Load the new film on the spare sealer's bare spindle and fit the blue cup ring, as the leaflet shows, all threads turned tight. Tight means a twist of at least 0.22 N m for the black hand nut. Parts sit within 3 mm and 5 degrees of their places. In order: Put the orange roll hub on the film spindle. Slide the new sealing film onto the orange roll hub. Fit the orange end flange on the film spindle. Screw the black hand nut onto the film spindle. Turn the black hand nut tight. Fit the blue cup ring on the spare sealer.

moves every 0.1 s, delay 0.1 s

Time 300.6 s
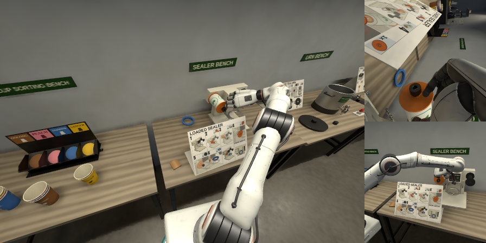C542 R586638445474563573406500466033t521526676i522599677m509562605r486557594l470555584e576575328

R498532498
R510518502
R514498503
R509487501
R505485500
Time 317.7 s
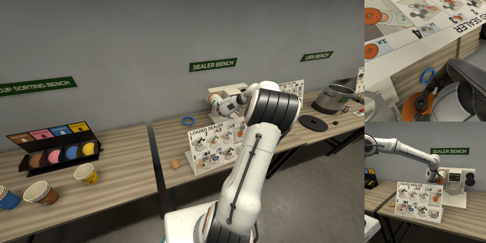C542 R579645443507554584421554471023t521536676i522597678m509562605r486557594l470555584e557551314

Rt500504500i500495500
Rt500504500i500495500
Rt500504500i499500500
Rt500504500
Rt500504500
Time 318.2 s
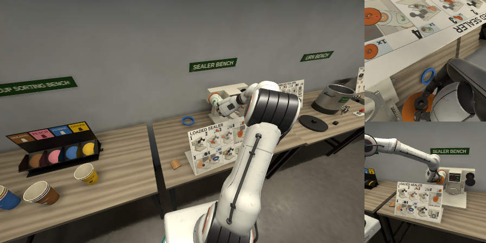C542 R578645443507554584421554471016t522542676i521595679m509562605r486557594l470555584e557551314

Rt500504500
Rt499499500i500497499
Rt501512497i502483496m500500497r500501498l500501498
Rt502522493i504474492m500499495r500500496l501501496
Rt503527491i505472491r500500496
Rt503529490i505471490m500500495r500500496l501501496
R500499499500500501500t503531488i505468488m500500495r500500496l501501497
R501499499499500506500t503535487i505464486r500500496l501501497
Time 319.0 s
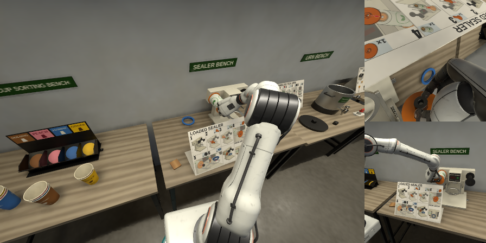C542 R578645443507554584421554471011t522545676i522592678m509562600r486557589l470556580e557551314

R503499499497500511500t504535486i506464486m500500496r500501496l500501497
R503499499496500513500m500500496r500501496l500500497
R503500498496500514500m500500496r499501496l500501497
R502500498496499514500t506534487m500500496r499501496l500501497
R502500498496499514500
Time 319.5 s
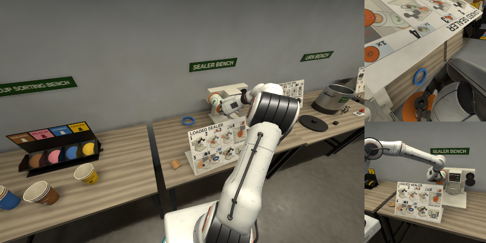C542 R579645443497559580412537469010t519546676i521592678m509562593r486558583l470558575e563557318

R502500498496500514500t507534487m500501497r500502498l500501498
R501500498495500514500
R501501499495500514500
R501501498496500513500t508534487m500501499r499502499
hold
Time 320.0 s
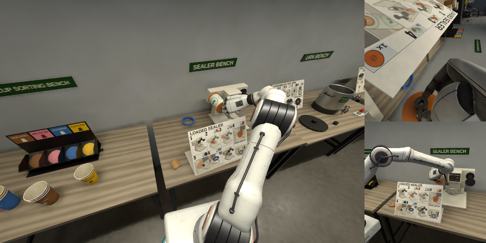C542 R579645443481563575406511467010t518546676i521592678m509563589r486560580l469559572e571567324

R499501498499499503500
Rt510534487
hold
hold
R499501498498500506500
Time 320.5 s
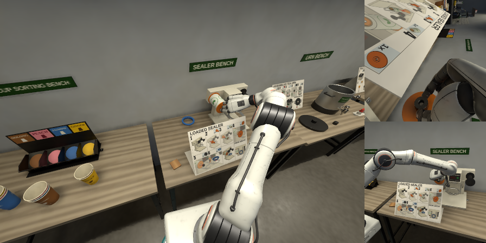C542 R580645443476563574406504466011t518546675i521592678m509564589r485561580l469560572e573570326

R500501498496500512500
R500502498496499514500t510535486
R500502498496499514500
R500502498495500515500
R499502498496500514500t512535487
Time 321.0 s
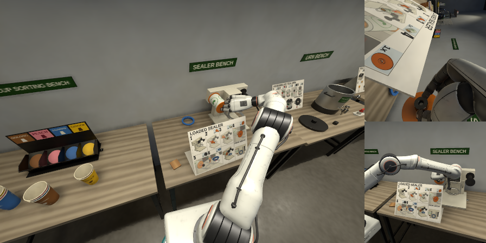C542 R580645443465562570407486467011t518546675i521591678m509564589r485561580l469560572e578578329

R498501498497500509500
R497501498
hold
hold
Rt514535487i506466487
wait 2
R497502497t507518495i502482495
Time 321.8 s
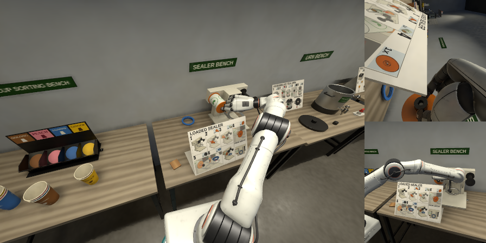C542 R580645443459560568409474468011t518546675i522591678m509564589r485561580l469560572e580584331

Rt499500500i499500500
Rt500499500i500501500
R497501497t501499500i500501500
Rt502499500i501502500
R498500497t502499500i500503500
R503494491t504490500i500508500m500499506r500497504l501498504
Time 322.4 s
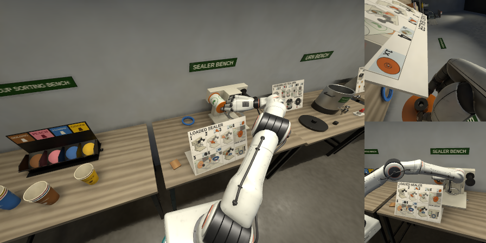C542 R580645442458560568409473468016t515542676i522594678m509564589r485561580l469560572e581584331

R507486484500499500500t506483500i499513500m500499508r501496505l500498504
R508478481503497496500t505479500i500517500m500499508r500497509l501497508
R505476482506493491500t502481501i500518500m499500509r500499505l500499505
R498477488508490486500t500484501i500518500m499500508r500500504l500500505
R493481494509487483500t500484501i500518500m500500507r500500503l500500502
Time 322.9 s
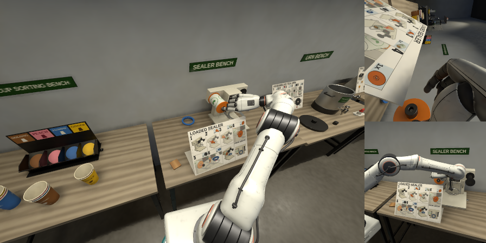C542 R583636435459559569410483461050t521518676i522616678m509562600r486557588l469556580e580577326

R489484499510485481500t500483500i500517500l501500502
R487486502510485481500t500482500i500517500r500500503l501500502
R485489503509484481500t500484500i500512500m500500501r500500503l501500502
R484492504509484481500t500487499i500511498r500500503
R483495506509484482500i500505499l500499501
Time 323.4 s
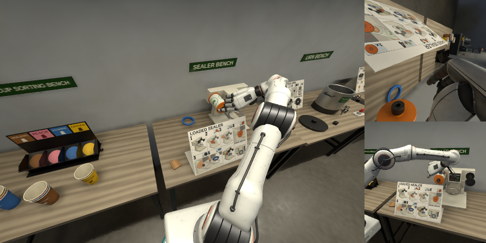C542 R577630435460559570425523438090t521491677i521642678m509562605r486557593l470556583e573569325

R481497506508483482500i500504499l500499501
R480503507507482483500
R477506507507482483500
R476510507506482483500
R475511507505481483500
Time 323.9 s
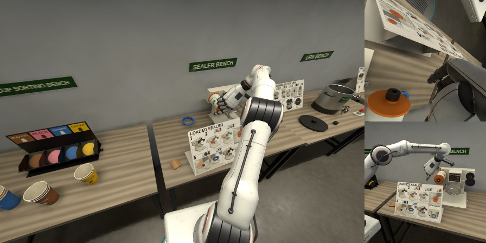C542 R566631439457562566462553425097t521486676i521647677m509562606r486557594l469555585e563565327

R475513508504481484500
R475515508504481484500
R475517508504481484500
R475517508504481484500
R475518509504480484500
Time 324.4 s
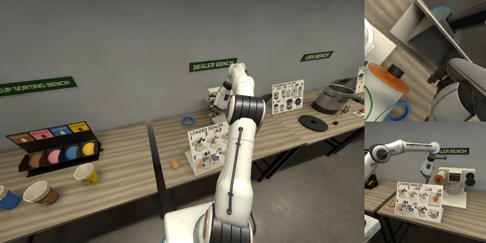C542 R553641444454570555510565425097t521486676i521647677m509562606r486557594l469555585e552565331

R475519509504480484500
R475521509504480484500
R475521510504480484500
R477521511504480484500
R478521511504481485500
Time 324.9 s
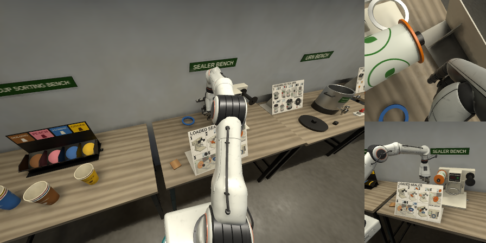C542 R540653449457580542556560443097t521486676i521647677m509562606r486557594l469555585e540567334

R480522512504480485500
R481522513504480485500
R481523514504479486500
R483523513504480486500
R484524514504479486500
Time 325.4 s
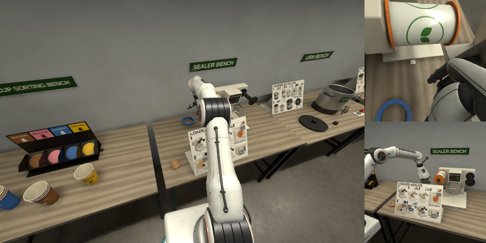C542 R530666456465588532587543476097t521486676i521647677m509562606r486557594l469555585e530571338

R483524514504479486500
R484524514504479487500
R484523514504479487500
R486522514504480487500
R486522513504481488500
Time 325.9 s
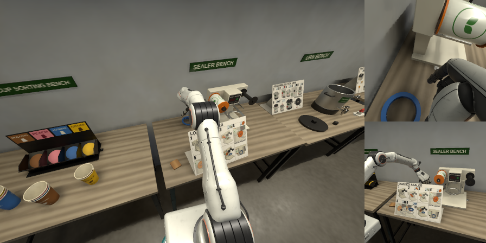C542 R521680464477594525597519518097t521486676i521647677m509562606r486557594l469555585e522578341

R489519511504483490500
R491516509503485492500
R494512507502489493500
R496508505502492495500
R498503502502496498500
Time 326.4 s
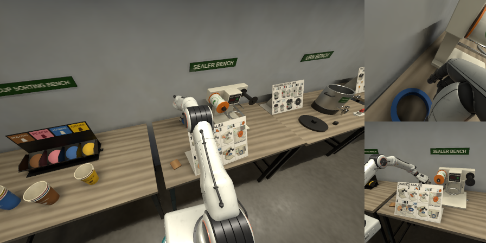C542 R516689469487596523589501545097t521486676i521647677m509562606r486557594l469555585e518584343

R500501499
hold
hold
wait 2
R502499499
R503499499
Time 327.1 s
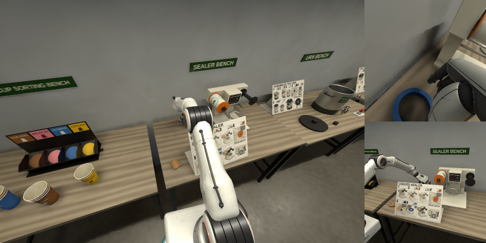C542 R516690470487596524588500547097t521486676i521647677m509562606r486557594l469555585e518584343

hold
hold
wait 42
R500500500
R500503500
R500507500
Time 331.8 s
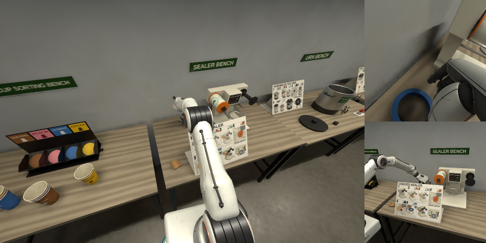C542 R516690470487596524588500547097t521486676i521647677m509562606r486557594l469555585e518584344

R499512501
R499514502
R499514503
R499513503
R499510502
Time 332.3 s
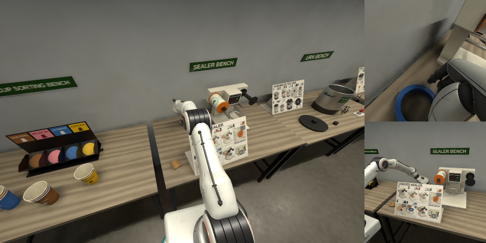C542 R515697472487596524588500547097t521486676i521647677m509562606r486557594l469555585e517589346

R499506500
hold
R500500499
hold
hold
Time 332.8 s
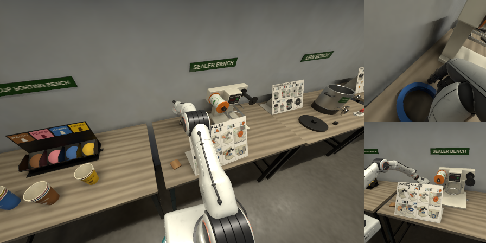C542 R515700472487596524588500547097t521486676i521647677m509562606r486557594l469555585e517592347

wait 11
Rt500505501i500493501
Rt500507501i500491501
Rt500507501i500492501
Rt500505500i500494500
Rt500504500i500494500
Rt500503500
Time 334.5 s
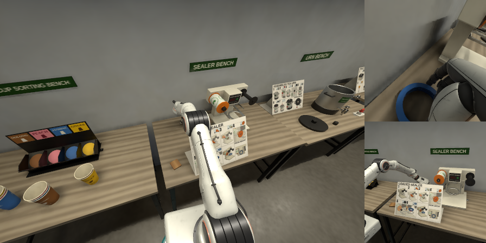C542 R515700472487596524588500547083t521495677i522635678m509562606r486557594l469555585e517592347

Rt500499500i500499500
Rt500507501i500493501m500500498r500500499l501500499
Rt500514502i500486502m500499495r500500496l501501496
Rt501521502i501480502
Rm500500495r500500496l501501496
Ri501481501m500500495r500500496l501501497
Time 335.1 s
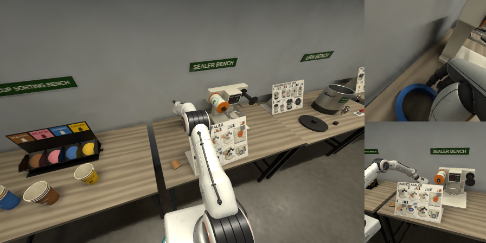C542 R515700472487596524588500547078t521497677i521632679m509561601r486557590l470556581e517592347

R501497499r500500496l501501497
R501488499m500500496r500501496l500501497
R501476499t500520502m500500496r500501496l500501497
R502464498
R503456496500500499500m500500496r500501496l500501497
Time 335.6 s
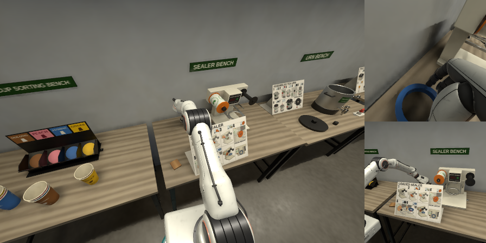C542 R515693472487596525588500547078t522497677i522632678m509562594r486558584l470558576e517589346

R507448493500500498500
R510443489499500498500m500501497r499501497l500501497
R514440487499500498500
R516441485500500498500m500502498r499502498
R519442484500501498500
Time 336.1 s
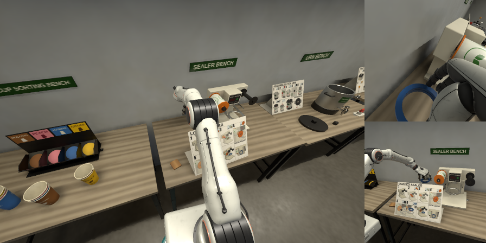C542 R520664467490596525588497547079t521497677i522632678m509563590r486559580l469559573e520572337

R522443483500501498500
R527445482501501498500
R531447482501501498500
R537452482
R543457483500502499500
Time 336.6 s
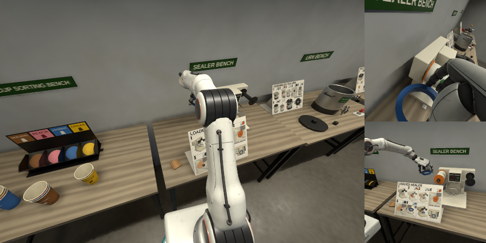C542 R534635458494596528589493545079t521497677i522632678m509564589r485560580l469559572e526555323

R549465484501503500500
R553471484501504501500
R557478484501504501500
R559483484501504501500
R560489484501504502500
